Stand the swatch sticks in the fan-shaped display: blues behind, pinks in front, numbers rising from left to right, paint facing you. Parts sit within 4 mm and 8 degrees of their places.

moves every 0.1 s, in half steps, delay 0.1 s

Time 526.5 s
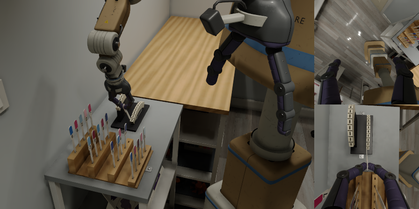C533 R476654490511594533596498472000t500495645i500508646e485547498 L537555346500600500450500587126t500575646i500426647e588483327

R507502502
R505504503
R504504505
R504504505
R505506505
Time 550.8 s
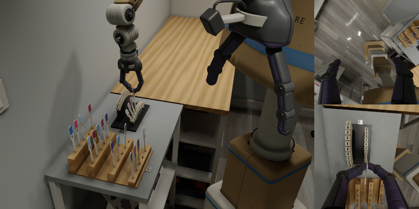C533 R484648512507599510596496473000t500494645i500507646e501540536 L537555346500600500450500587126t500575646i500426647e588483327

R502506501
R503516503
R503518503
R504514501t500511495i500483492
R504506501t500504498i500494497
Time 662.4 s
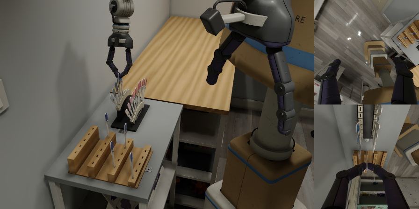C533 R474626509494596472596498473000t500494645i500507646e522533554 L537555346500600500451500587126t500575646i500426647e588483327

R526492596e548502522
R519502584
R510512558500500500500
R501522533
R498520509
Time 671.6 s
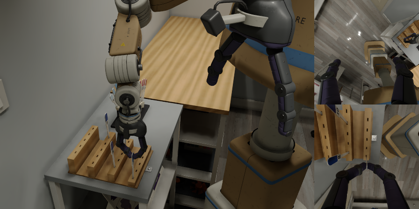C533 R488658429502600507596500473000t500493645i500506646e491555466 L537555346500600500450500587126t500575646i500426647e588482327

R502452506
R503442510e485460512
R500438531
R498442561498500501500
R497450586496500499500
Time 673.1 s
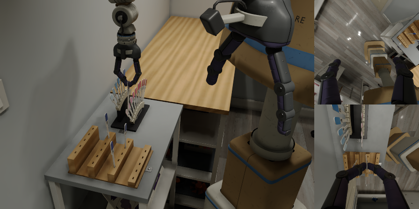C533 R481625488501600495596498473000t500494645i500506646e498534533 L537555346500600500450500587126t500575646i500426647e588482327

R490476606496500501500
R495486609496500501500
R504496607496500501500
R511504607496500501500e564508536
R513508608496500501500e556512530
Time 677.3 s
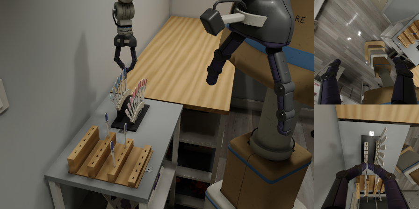C533 R476638537501599488596496474000t500493645i500507646e518535551 L537555346500600500450500587126t500575646i500426647e588483327

Rt500495500i500504500
Rt500494500i500505500
hold
hold
R504492499t500496501i500505501
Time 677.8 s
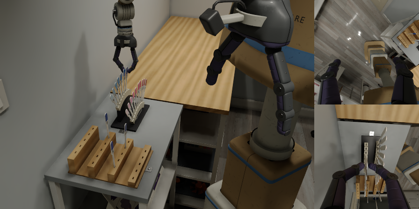C533 R476639537501599488596496474010t500486645i500513646e518535551 L537555346500600500450500587126t500575646i500426647e588483327

R504474501
R504456501i500503500
R503452482
R500458456502500499500t500499500
R498470424504500499500
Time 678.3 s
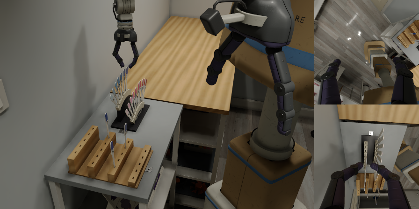C533 R476631535500599488596497474018t500483646i500517647e521534553 L537555346500600500450500587126t500575646i500426647e588483327

R498484401506500498500
R497498391508500498500
R498508388508500498500
R500514388508500498500
R503516391508500500500e421498424
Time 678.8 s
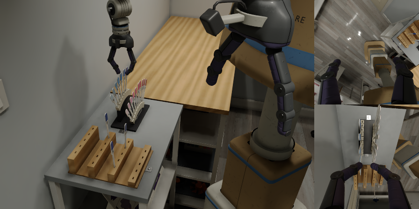C533 R474630511501600495596497474018t500482646i500517646e509534545 L537555346500600500450500587126t500575646i500426647e588483327

R503518391508500500500
R499516392508500500500
R501518390508500498500
R500516388508500500500
R501516390508500500500
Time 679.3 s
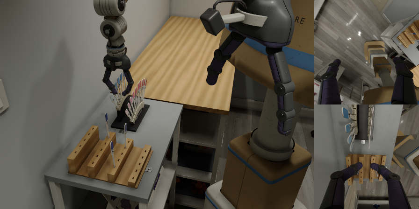C533 R474635482502600503596498474019t500482646i500517646e490535521 L537555346500600500450500587126t500575646i500426647e588483327

R501518390508500500500
R501520392506500500500
R501520392506500500500
R501522396
R500528402502500501500
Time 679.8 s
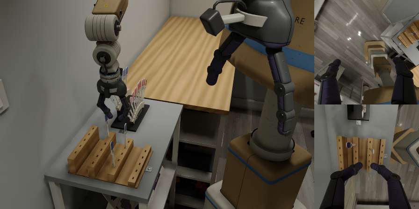C533 R473641453503599511596500473019t500482646i500517646e483541488 L537555346500600500450500587126t500575646i500426647e588483327

R502536433
R502540460
R500538485
R501534498
R502520501
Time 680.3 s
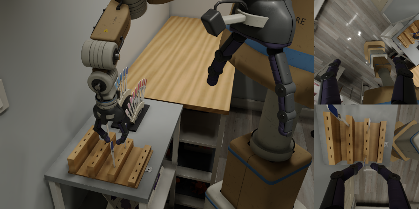C533 R473651437503599512596500473019t500482646i500517646e488550468 L537555346500600500450500587126t500575646i500426647e588483327

hold
hold
hold
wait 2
R504496505
hold
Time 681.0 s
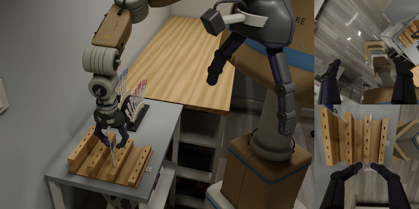C533 R473654437503599512596500473019t500482646i500517646e489551468 L537555346500600500450500587126t500575646i500426647e588483327

hold
hold
Rt500505500i500495500
hold
Rt500505500i500495500
Rt500505500i500495500
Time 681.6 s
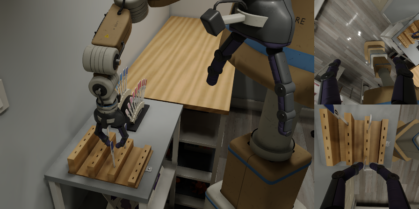C533 R473654437503599512596500473012t500486646i500514647e489551468 L537555346500600500450500587126t500575646i500426647e588483327

Rt500505500i500495500
Rt500505500i500495500
Rt500505500i500495500
Rt500503499i500496499
Rt500508496i500488494
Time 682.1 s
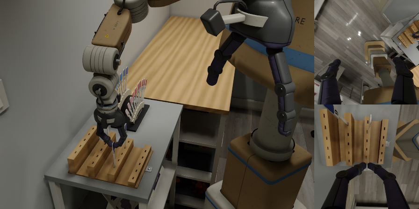C533 R473654437503599512596500473000t500492647i500508647e489551468 L537555346500600500450500587126t500575646i500426647e588483327

Rt500513492i500479488
R502488501t500515492i500477487
R502468501t500515492
R504452505e488466509
R505444509
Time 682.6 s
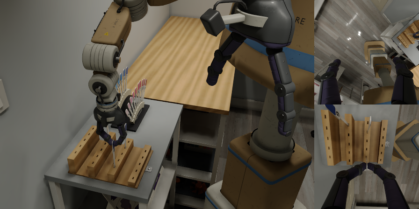C533 R473651437503599512596500473000t500494645i500507646e488550469 L537555346500600500450500587126t500575646i500426647e588483327

R504446528
R506454559498500499500
R505464586494500500500
R506474604492500500500
R507480608492500500500
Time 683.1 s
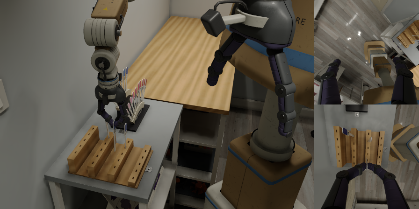C533 R473639451502600508596500473000t500494645i500507646e483539492 L537555346500600500450500587126t500575646i500426647e588483327

R507480610492500500500
R506480606492500500500
R506482606490500501500e539482612
R507484608490500503500
R508482606490500503500
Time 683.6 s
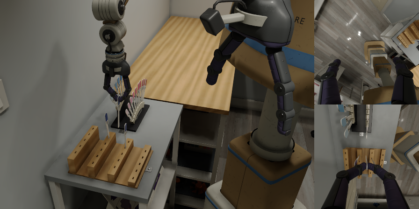C533 R474634480501600499596499474000t500494645i500507646e493535526 L537555346500600500450500587126t500575646i500426647e588482327

R513482606490500501500
R515482606488500501500
R519484607490500503500
R521484606490500503500
R523484608490500501500
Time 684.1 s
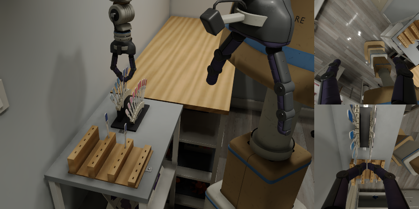C533 R477631506499599490596498474000t500494645i500507646e510534546 L537555346500600500451500587126t500575646i500426647e588483327

R523484606492500502500
R523486606494500502500
R520488602494500502500e549506522
R517494591496500501500
R510502574
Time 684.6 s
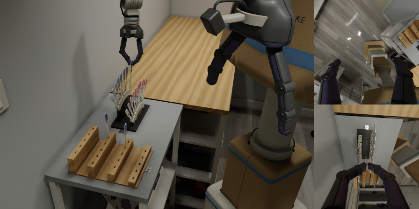C533 R482628535498598482596497474000t500494645i500507646e530534557 L537555346500600500450500587126t500575646i500426647e588483327

R503512547
R497522519
R497520503
R499508498
hold
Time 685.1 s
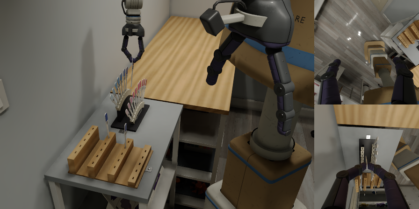C533 R482632546498598481597497474000t500494645i500507646e530534557 L537555346500600500450500587126t500575646i500426647e588483327

hold
hold
hold
hold
R503496495
